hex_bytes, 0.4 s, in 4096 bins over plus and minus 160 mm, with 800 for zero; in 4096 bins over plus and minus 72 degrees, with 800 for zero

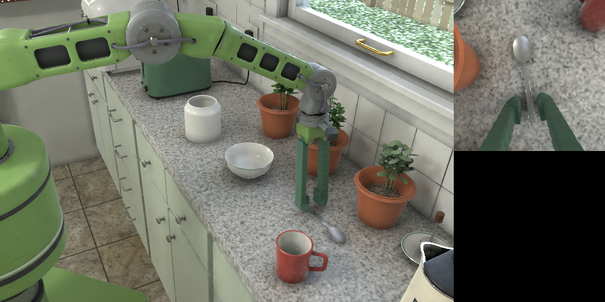R 225 734 910, 6 99 -13, -90 0 -43, 30. Camera 768, 0 54 84, 100 -1 0

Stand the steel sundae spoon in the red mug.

7E77FD89C800800800C84
